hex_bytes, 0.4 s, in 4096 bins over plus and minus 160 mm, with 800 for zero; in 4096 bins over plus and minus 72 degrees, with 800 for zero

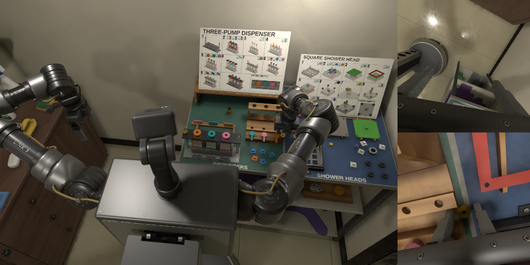R 351 1187 832, 0 100 0, 99 0 -15, 38. L -497 890 699, 0 100 0, -5 0 100, 110. Base. Camera 2057, -4 81 59, 100 6 0

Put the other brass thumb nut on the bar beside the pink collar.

806801804800800800D54800800800800800800000800800800
